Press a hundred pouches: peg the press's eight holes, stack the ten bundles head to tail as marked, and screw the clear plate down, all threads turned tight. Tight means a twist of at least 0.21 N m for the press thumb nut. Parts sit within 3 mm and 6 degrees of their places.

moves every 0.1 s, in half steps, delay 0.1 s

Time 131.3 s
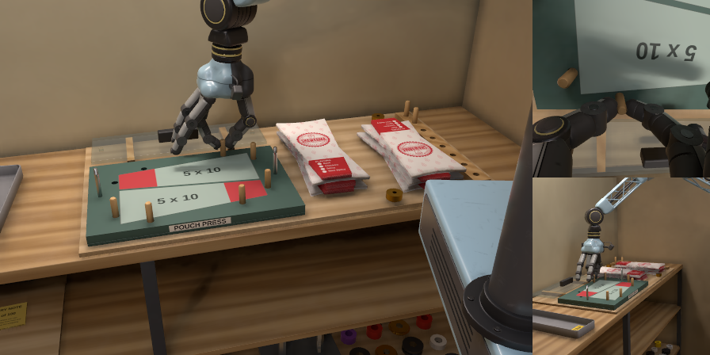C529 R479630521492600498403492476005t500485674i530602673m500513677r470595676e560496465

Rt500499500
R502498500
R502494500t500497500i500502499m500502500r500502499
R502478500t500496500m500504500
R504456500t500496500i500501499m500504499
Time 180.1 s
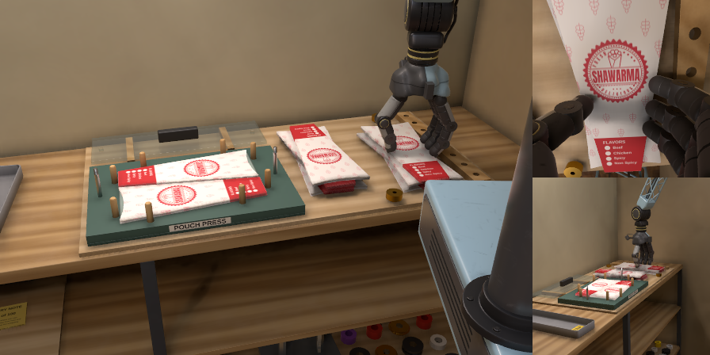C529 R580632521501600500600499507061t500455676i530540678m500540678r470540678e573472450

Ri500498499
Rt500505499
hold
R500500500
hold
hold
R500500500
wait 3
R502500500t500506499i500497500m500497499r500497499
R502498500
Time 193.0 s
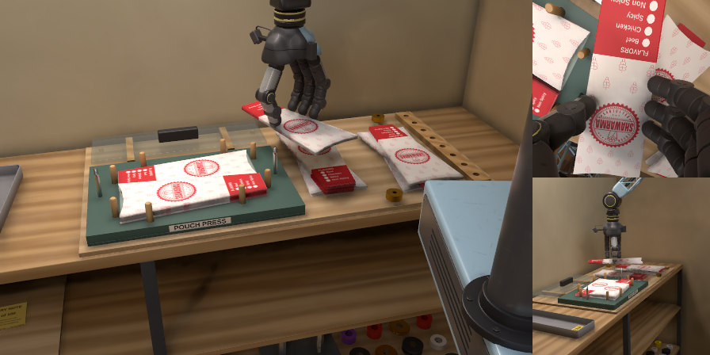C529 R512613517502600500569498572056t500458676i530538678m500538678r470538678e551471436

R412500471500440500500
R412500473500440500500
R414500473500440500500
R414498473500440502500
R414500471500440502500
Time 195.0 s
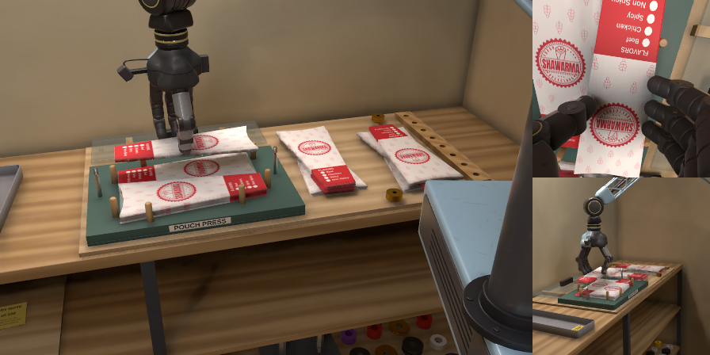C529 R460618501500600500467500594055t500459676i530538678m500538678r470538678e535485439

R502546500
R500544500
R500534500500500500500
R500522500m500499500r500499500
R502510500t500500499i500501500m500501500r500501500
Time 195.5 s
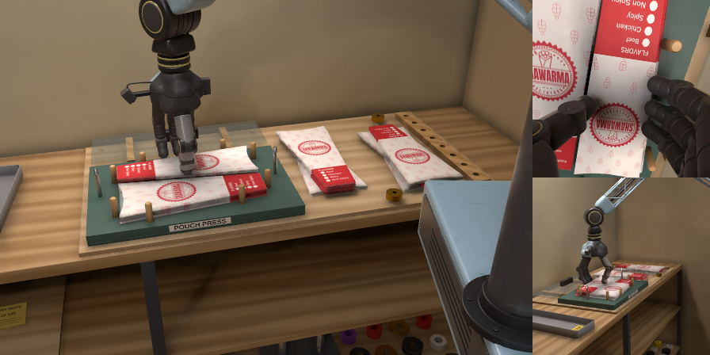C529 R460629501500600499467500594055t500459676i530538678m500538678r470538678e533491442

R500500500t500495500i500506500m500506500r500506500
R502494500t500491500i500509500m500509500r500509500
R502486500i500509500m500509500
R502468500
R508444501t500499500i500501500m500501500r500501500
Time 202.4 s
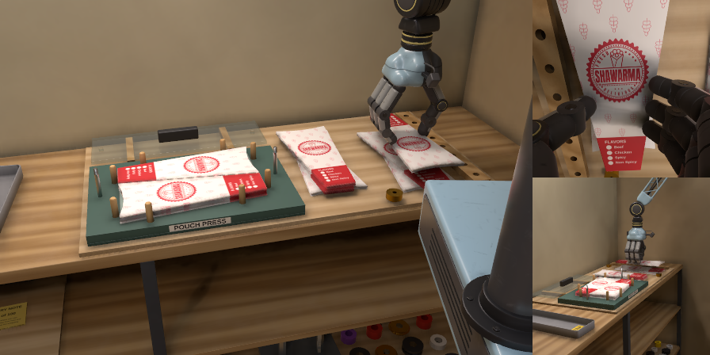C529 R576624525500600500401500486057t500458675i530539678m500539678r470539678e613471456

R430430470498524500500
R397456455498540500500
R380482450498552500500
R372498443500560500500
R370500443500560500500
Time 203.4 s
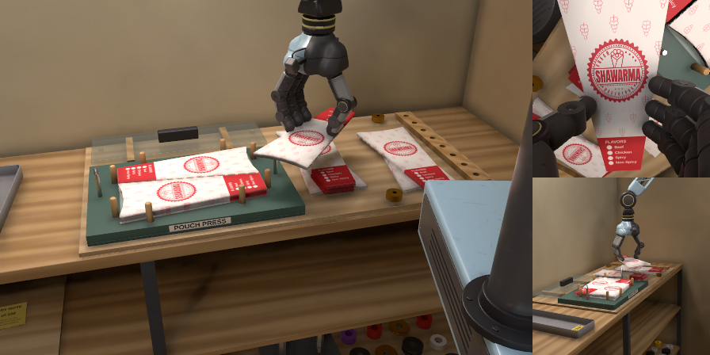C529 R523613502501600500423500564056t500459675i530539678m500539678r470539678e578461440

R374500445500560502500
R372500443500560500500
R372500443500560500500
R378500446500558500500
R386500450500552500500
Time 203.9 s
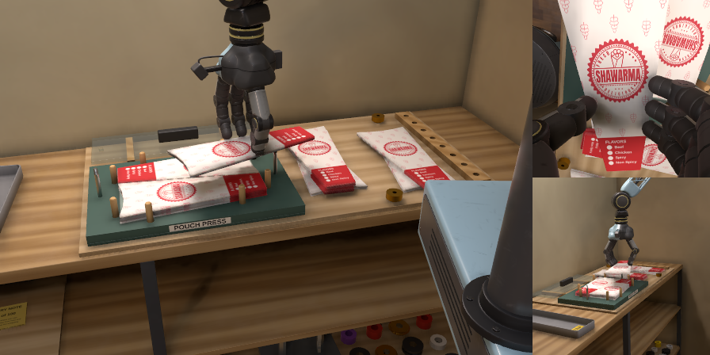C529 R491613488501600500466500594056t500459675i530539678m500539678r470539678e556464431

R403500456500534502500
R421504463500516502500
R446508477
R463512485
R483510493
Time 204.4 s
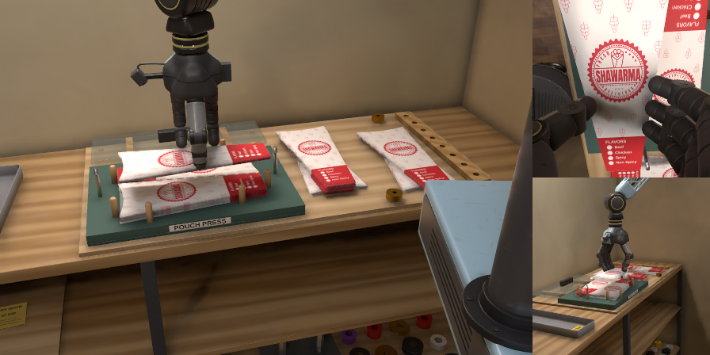C529 R471614479501600500486500599056t500460675i530539678m500539678r470539678e541470425

hold
hold
hold
hold
R502512498502502498500
R502524498
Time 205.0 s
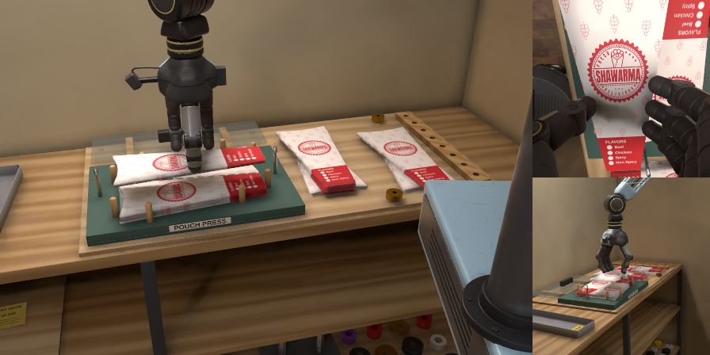C529 R469615479500600500486500599056t500460675i530539678m500539678r470539678e539471425

R500538496502500498500
R502542498
R502542498
R502536498
R500530498
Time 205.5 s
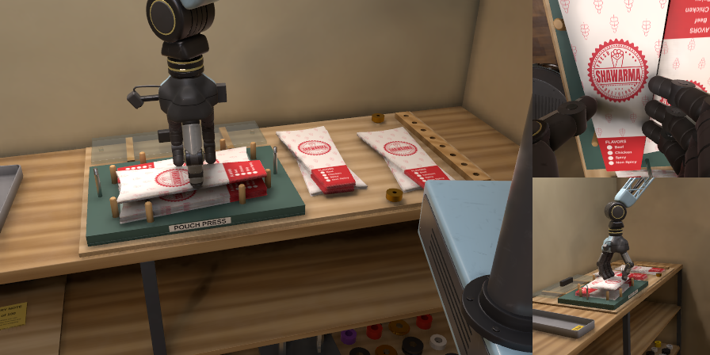C529 R470623478501600502486499599056t500460675i530539678m500539678r470539678e536475426

R502520500
R500508500t500499500i500501500m500501500r500501500
Rt500495500i500505500m500505500r500506500
R500494500t500491500i500508500m500508500r500509500
R502488500i500508500m500508500
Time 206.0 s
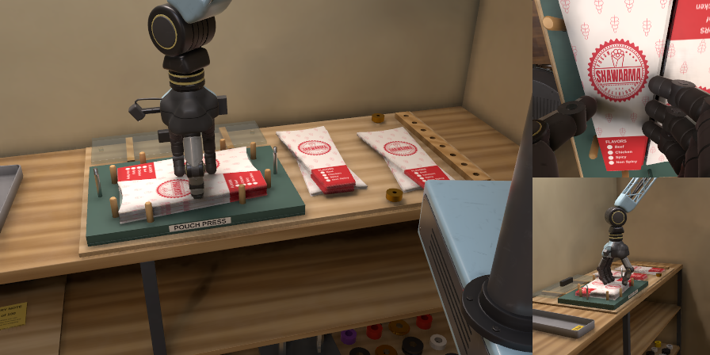C529 R470628478501600502486499599057t500459675i530540678m500539678r470540678e534477427

R504470502
R510450505t500498500i500501500m500501500r500501500
R525436516500488500500r500499500
R544440528500472498500
R561458541500454500500
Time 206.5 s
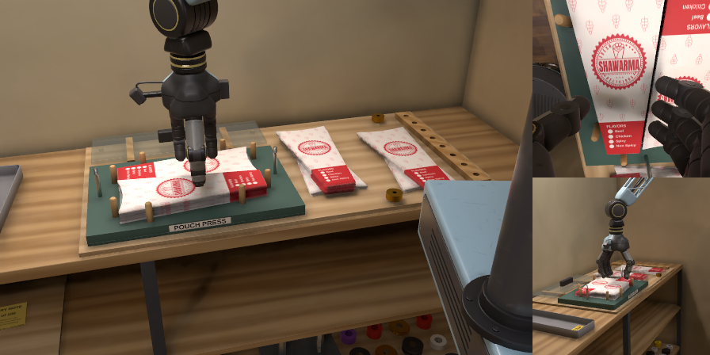C529 R472619479501600502484498599071t500452675i530547678m500546678r470547678e538472426

R571478544500442500500
R574494546498438500500
R574498548498436500500
R574500550500436500500
R576500550500436500500
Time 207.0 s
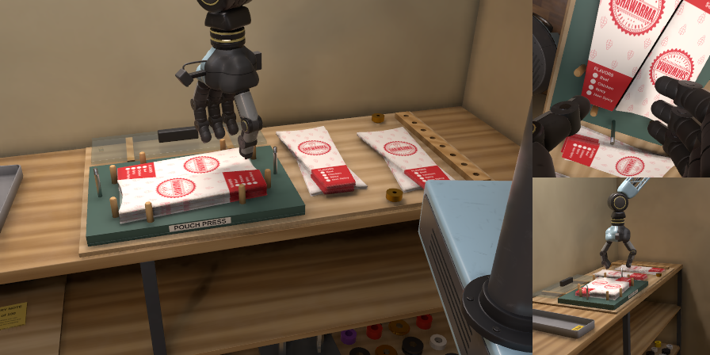C529 R488614490500600502440499580071t500452675i530546678m500546678r470546678e554467434

R576500548500436500500
R576500548498436500500
R574500548500436500500
R574500548500436498500
R574500548500436498500
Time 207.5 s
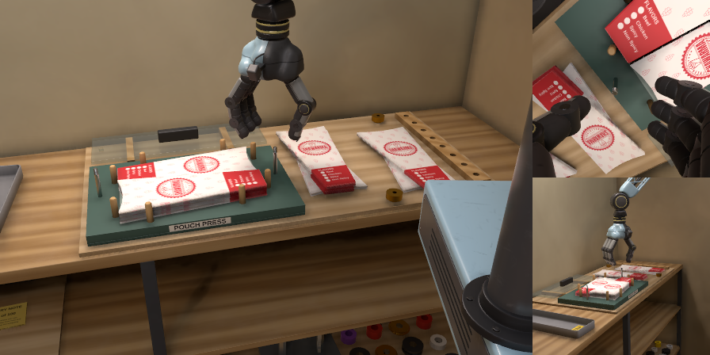C529 R507613502499600501407499536071t500452675i530546678m500546678r470546678e571467444

R574502548498436498500
R574510548500438500500
R570522546500440500500
R559540539500452500500
R546554530500468498500
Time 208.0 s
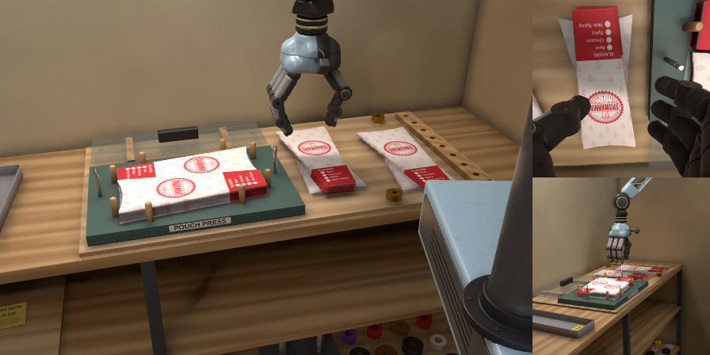C529 R525616514500600500402500482071t500452675i530546678m500546678r470546678e587470453

R527554516500484498500
R511542507
R504522502
hold
R500500498
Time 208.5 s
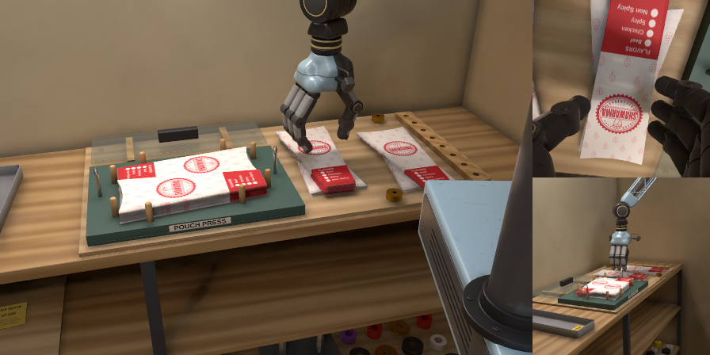C529 R532626518501600500406500467071t500452675i530546678m500546678r470546678e590476460

hold
hold
R494520500500498502500
R490538499
R492546501
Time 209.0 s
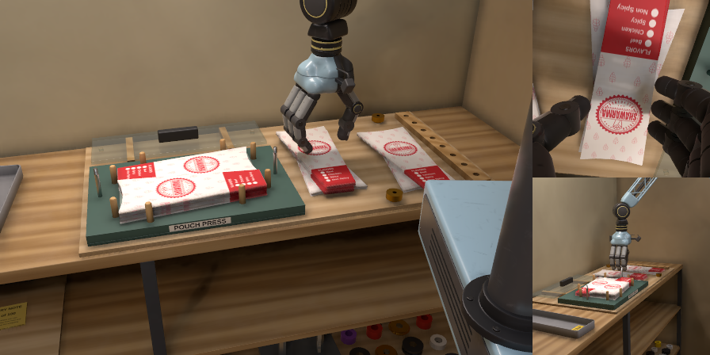C529 R531627518500600500406500467071t500452675i530546678m500546678r470546678e589477460

R496534502500498500500
R500518500
R502506500
Rt500500501
Rt500501501i500499500m500498500r500498500
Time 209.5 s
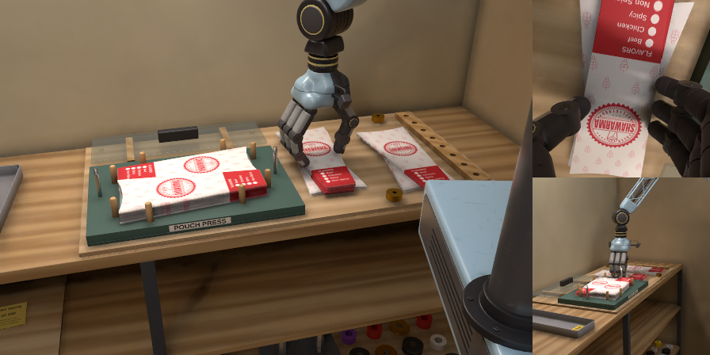C529 R530635518500600500406500465071t500452675i530546678m500546678r470546678e587481463

Rt500505500i500495500m500495500r500495500
Rt500505500
Rt500505500i500495500m500495500r500495500
Rt500505500i500495500m500495500r500495500
Rt500505500i500495500m500495500r500495500
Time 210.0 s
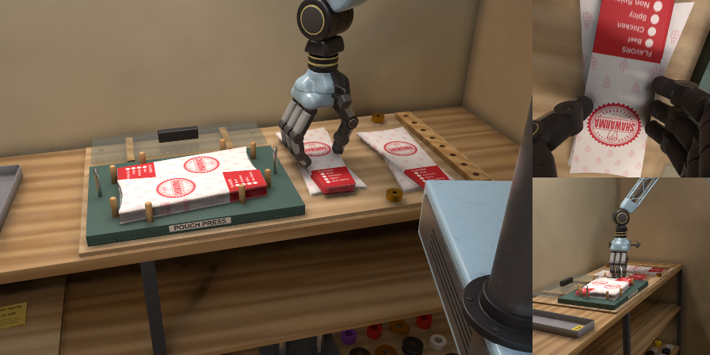C529 R530634518500600500406500465062t500456676i530541678m500541678r470541678e587481463

Rt500500501i500500501m500495500r500495500
Rm500499500r500499500
Rt500504500i500499500m500499500r500499500
Rt500505499r500499499
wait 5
R500500500
hold
hold
R502498500t500506499i500497499m500497499r500497500
hold
R500496500
R500494500
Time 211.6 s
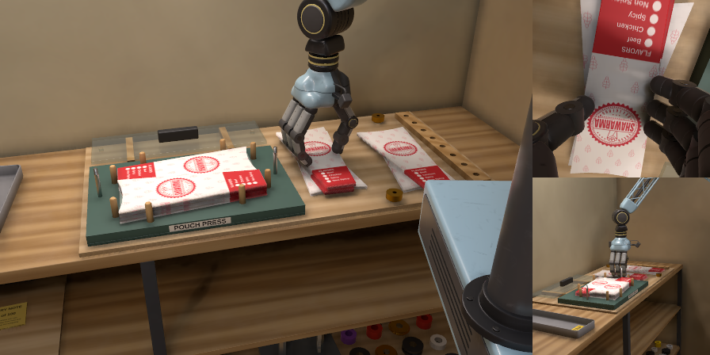C529 R530634518500600499406500465061t500456676i530541678m500540678r470540678e588481463

R500494500m500497500r500497500
R502490500i500498500
R502480500
R500464500
R498444498
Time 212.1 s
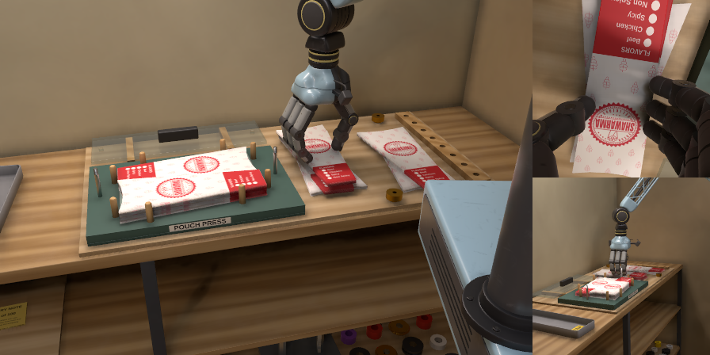C529 R530632518500600500406500465059t500457676i530540678m500540678r470540678e588479462

R492428497500504500500
R475422492500524500500
R455430488498546500500
R431454482498558500500
R417478481500560500500
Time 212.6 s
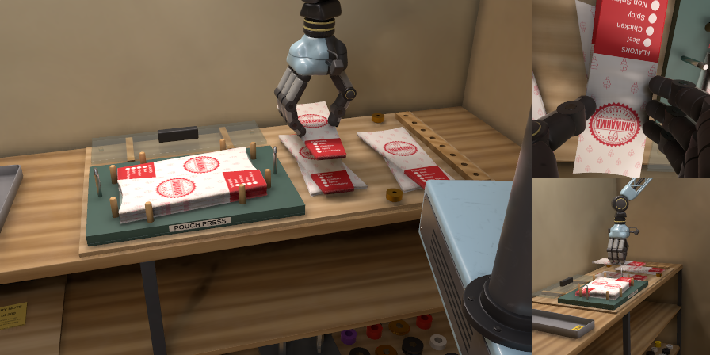C529 R526616517500600500402500480058t500458675i530539678m500539678r470539678e587471454

R412494477500560500500
R410498476500560500500
R410500476500560500500
R410500476500560500500
R412500477500560500500
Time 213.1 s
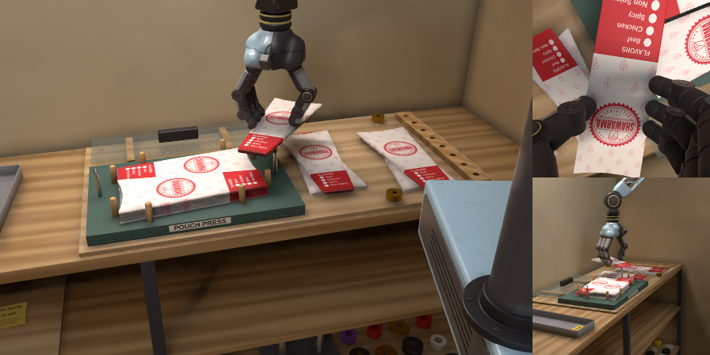C529 R504613512500600500405500532057t500459675i530539678m500539678r470539678e570472449

R412498477502558500500
R411500479502558500500
R410500476500560502500
R412500477500560502500
R413498479500558500500
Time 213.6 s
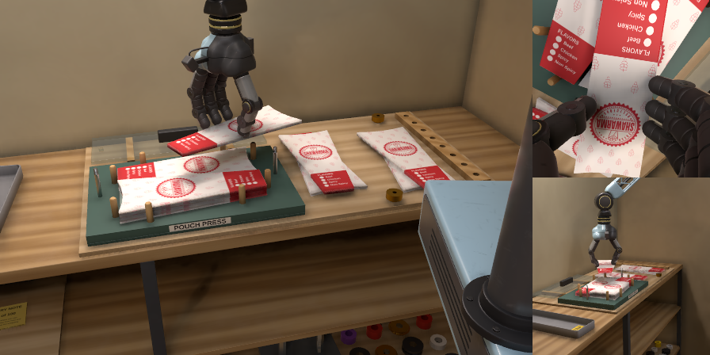C529 R482613506500600500434500575056t500459675i530539678m500539678r470539678e552476443

R417502479502548500500
R423506480500534500500
R443510485500518500500
R463512489
R482508497
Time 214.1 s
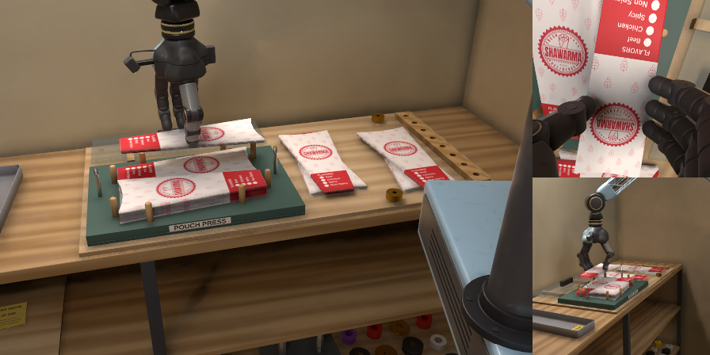C529 R462614501501600500465500594056t500459675i530539678m500539678r470539678e537483438

hold
R502498500
hold
hold
R502518500502502502500
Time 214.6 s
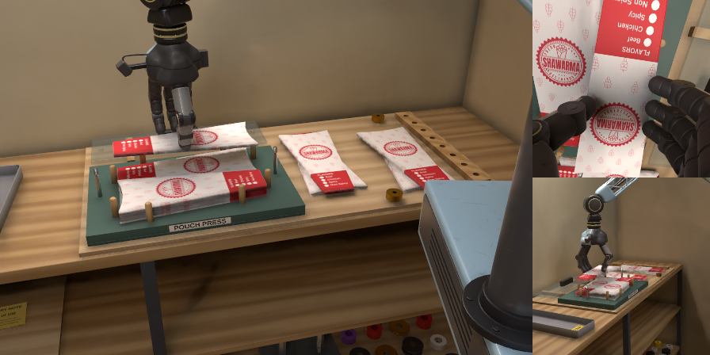C529 R460615501501600501465500594056t500459675i530539678m500539678r470539678e536484438

R502536498502504502500
R502552498
R500552500
R502544500
R502532500
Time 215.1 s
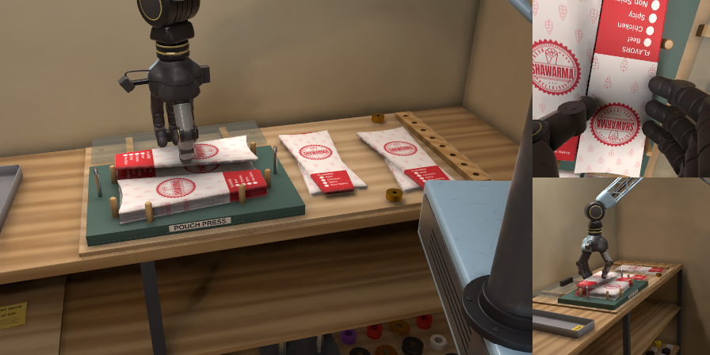C529 R460624500500600501467499594056t500459675i530539678m500539678r470539678e534488440

Rt500499500i500501500m500501500r500501500
Rt500495500i500505500m500505500r500505500
R500494500t500491500i500508500m500508500r500508500
R502488500i500508500m500508500r500508500
R504468500
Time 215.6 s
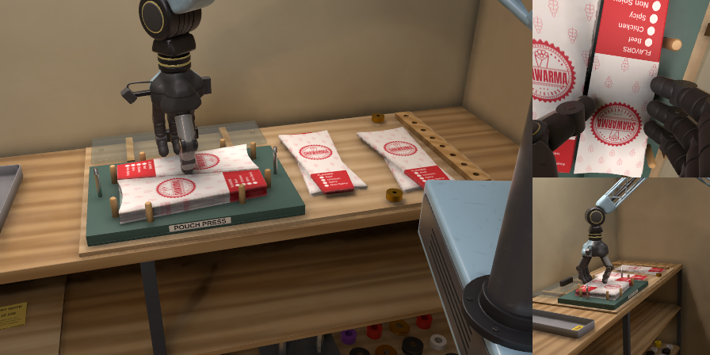C529 R460628500500600501467499594062t500456675i530542678m500542678r470542678e533490441

R514446503t500499500i500501500m500501500r500501500
R546432508500506500500
R583436515500516500500
R617460522500536500500
R636484525498556500500
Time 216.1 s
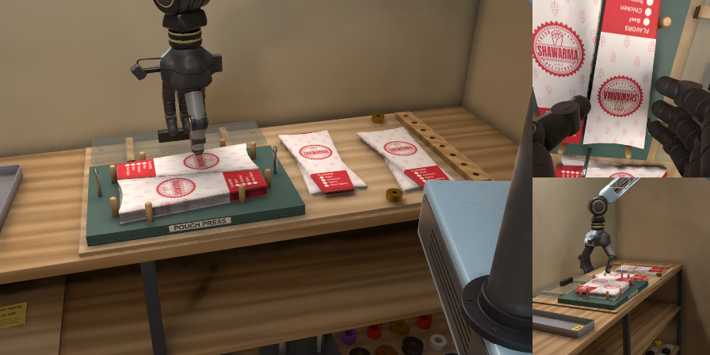C529 R469616502500600502472498596071t500452675i530547678m500546678r470546678e540480438

R644500526498568498500
R646500528498570498500
R644498526498570500500
R646500526498570500500
R646500528500570498500
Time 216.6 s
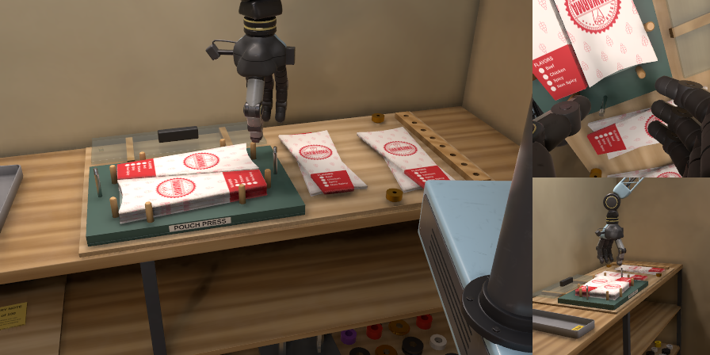C529 R503614508500600501526499597071t500452675i530546678m500546678r470546678e553469435

R644500528500570498500
R644500526500568498500
R646500528498568500500
R646498528500570500500
R644500528500570498500
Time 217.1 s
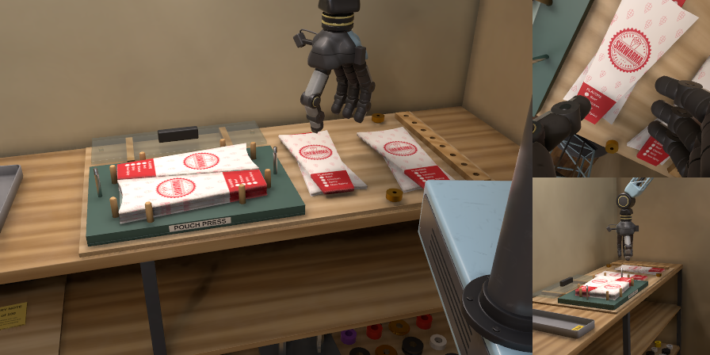C529 R540614515501600500576499565071t500452675i530546678m500546678r470546678e564463436

R642508526500568498500
R636522525498564498500
R611546519498544500500
R577566512500520500500
R540566507
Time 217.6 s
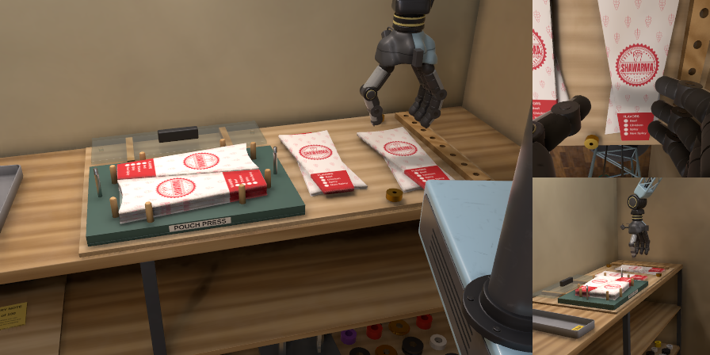C529 R574618521501600499599499515071t500452675i530546678m500546678r470546678e572465442

R518550503500500498500
R504526500
hold
hold
hold
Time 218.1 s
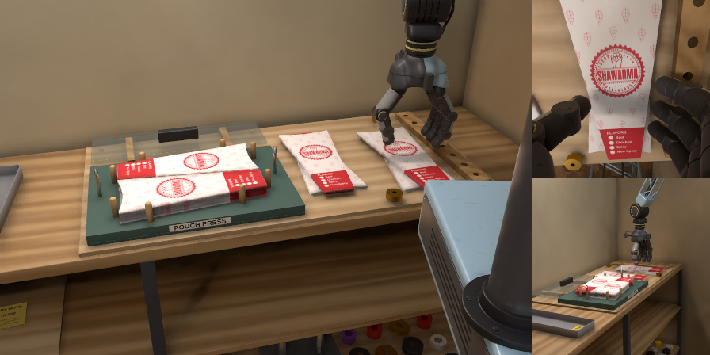C529 R579628522501600499599499513071t500452675i530546678m500546678r470546678e573470449

hold
R500518494502498500500
R503536490
R503542490500498500500
R500532496
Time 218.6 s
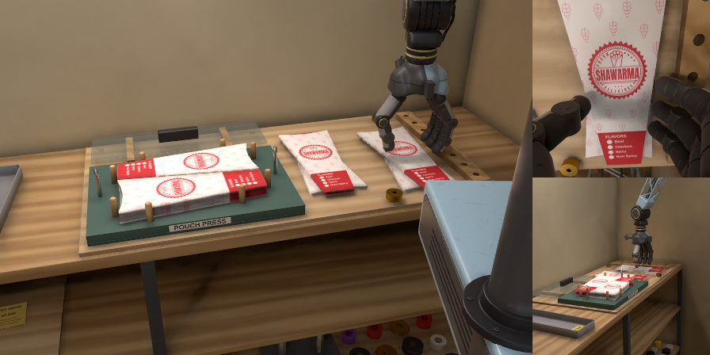C529 R579633521501600500599499514071t500452675i530546678m500546678r470546678e573471450

R500518498
hold
Rt500500501
Rt500501501i500498500m500498500r500498500
Rt500505500i500495500m500495500r500495500
Rt500505500
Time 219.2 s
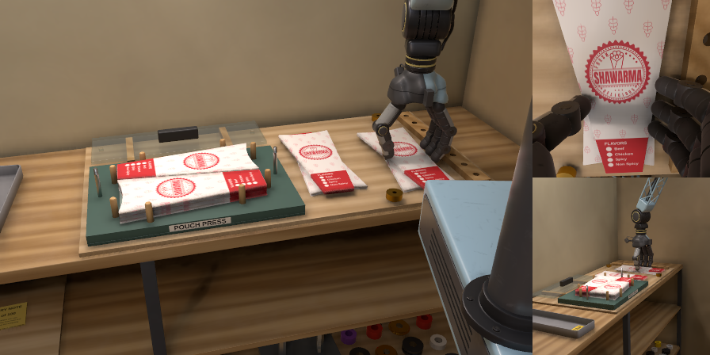C529 R579636520501600500599499514070t500452676i530546678m500546678r470546678e573473452

Rt500505500i500495500m500495500r500495500
Rt500505500i500495500m500495500r500495500
Rt500505500i500495500m500495500r500495500
Rt500500501i500500501m500495500r500495500
Rt500500499m500499500r500495500
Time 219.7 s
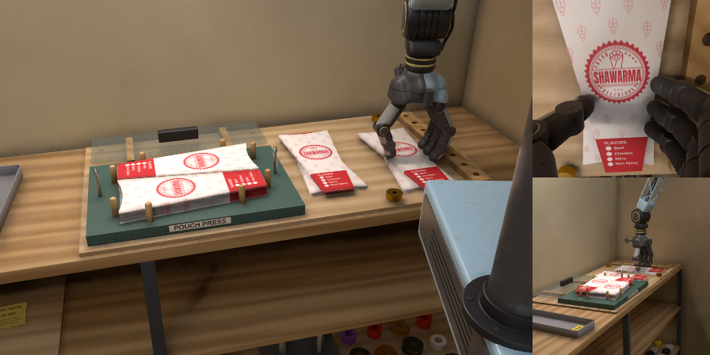C529 R579636520501600500599499514061t500456676i530541678m500541678r470540678e573473452

Rt500503500i500499500r500499500
Rt500505499i500498499m500498499r500498499
hold
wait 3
R500500500
hold
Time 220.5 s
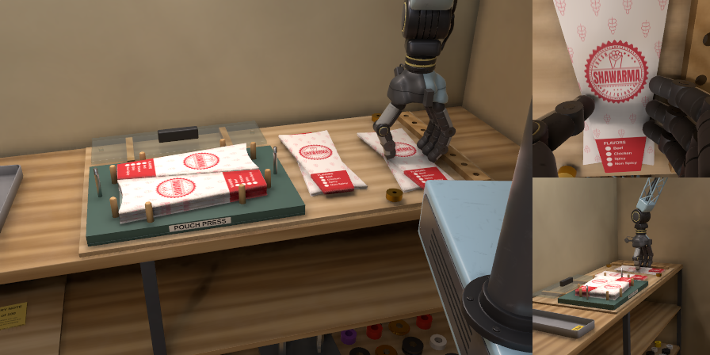C529 R579636520501600500599499514060t500456676i530540678m500539678r470539678e573473452

hold
hold
R502498500t500505499m500498500r500498500
Ri500498500
R500496500t500506499
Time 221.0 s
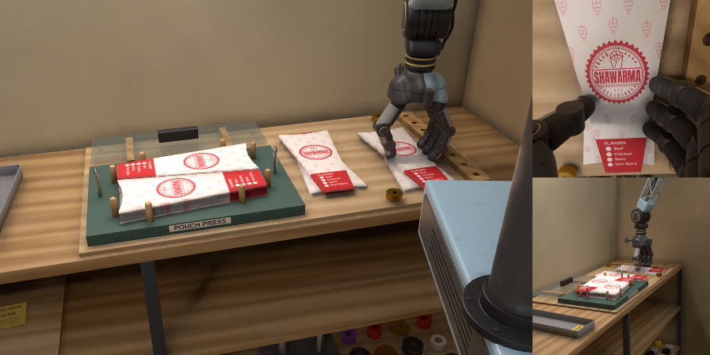C529 R579636520501600500599499514059t500457676i530540678m500539678r470539678e573473452

R500494500
R500492500
R500490498
R500480498
R500464500
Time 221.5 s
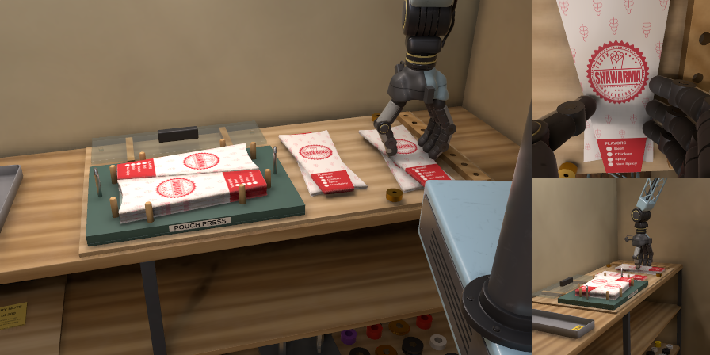C529 R579634520501600500599499514058t500458675i530540678m500539678r470539678e573472451

R498440500
R492424497500498500500
R465414487500488500500
R436418475500476500500
R399446462500458500500
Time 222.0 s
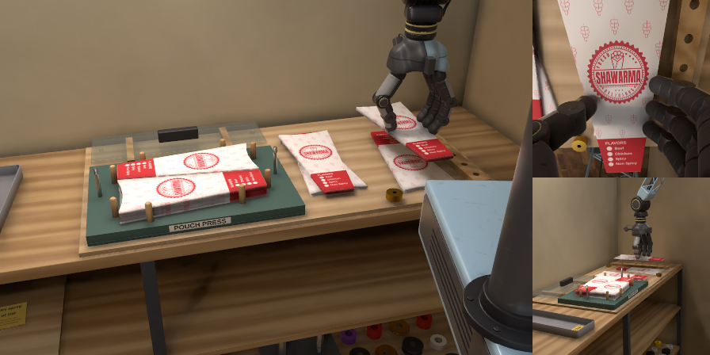C529 R575617519501600500598499519057t500459675i530539678m500539678r470539678e574464442

R379476454500446500500
R370498451498442500500
R368500451498440500500
R368500449500440500500
R368500449500440500500
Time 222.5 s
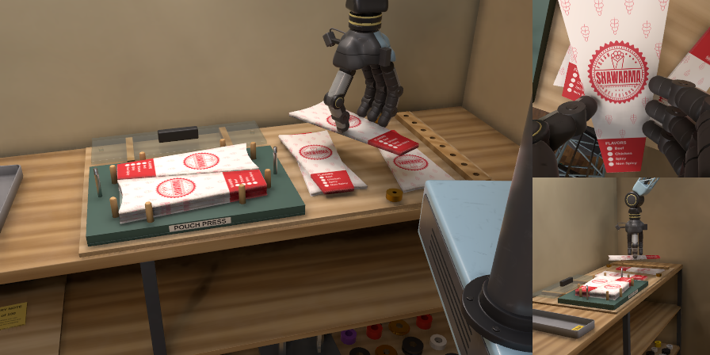C529 R545612507501600500579499562056t500460675i530539678m500539678r470539678e567459431

R368500449500440500500
R368500449500440502500
R370500449500442502500
R370498449500442502500
R370500449500440500500
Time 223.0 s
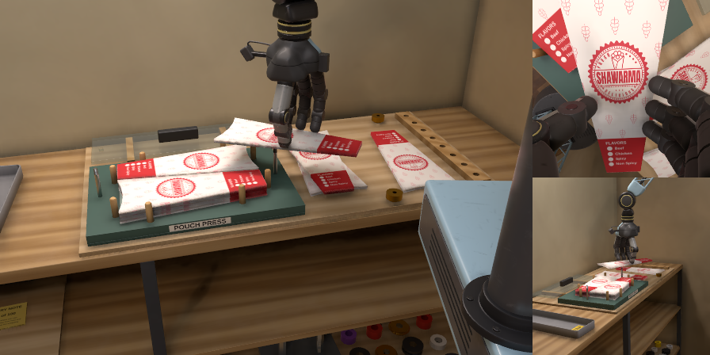C529 R512612495501600501538499593056t500460675i530539678m500539678r470539678e558461427

R370500451500440500500t500503500
R374500451498444502500
R381500454498450502500
R399502462500466502500
R416504467500482502500
